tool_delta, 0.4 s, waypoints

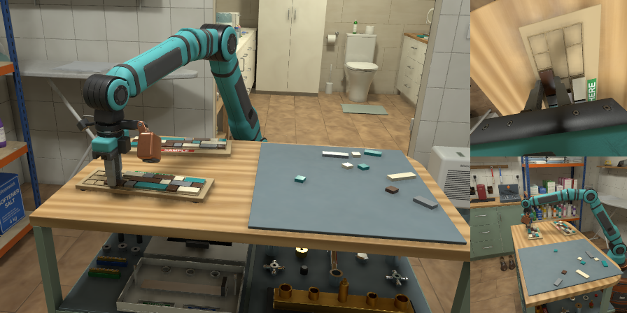R -300 461 996, 0 100 0, 19 0 98, 24. Camera 492, 1 37 93, 100 -2 0

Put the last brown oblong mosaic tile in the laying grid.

R500500500500500500512
